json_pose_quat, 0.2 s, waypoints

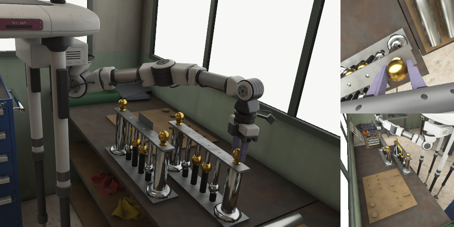R 530 -617 1065, 1 0 -100, -34 -94 0, 38. Base. Camera -270 -1229 1563, 59 72 -36, 79 -60 9
{"arm": {"position": [0.530, -0.617, 1.065], "rotation": [0.000, -0.985, 0.173, -0.004], "gripper": 0.038}, "base": [0.000, 0.000, 0.000]}

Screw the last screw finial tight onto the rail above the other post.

{"arm": {"position": [0.530, -0.617, 1.066], "rotation": [0.003, -0.917, 0.399, 0.000], "gripper": 0.029}}
